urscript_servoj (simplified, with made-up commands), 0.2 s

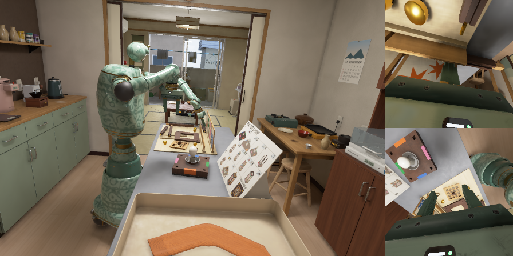R joints 103 77 -75 122 -129 135 106, 370 -358 1120, 1 0 -100, -94 34 -1, 62. L joints 102 28 -129 81 -119 47 -125, 621 208 883, 43 -1 -90, 1 100 -1, 0. Torso joints 342. Base. Camera 443 -1563 1405, 4 95 -30, 100 -2 7
right: servoj([1.7964, 1.3374, -1.3151, 2.1233, -2.2445, 2.3624, 1.8481])
right: rq_move(112)
left: servoj([1.7827, 0.4906, -2.2497, 1.4200, -2.0782, 0.8228, -2.1823])
left: rq_move(255)
set_torso([0.342])
set_base([0.000, 0.000, 0.0000])

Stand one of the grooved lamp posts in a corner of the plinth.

right: servoj([1.7969, 1.3383, -1.3148, 2.1242, -2.2442, 2.3628, 1.8480])
left: servoj([1.7948, 0.4979, -2.2517, 1.4381, -2.0821, 0.8302, -2.1777])
set_base([0.000, 0.000, -0.0001])
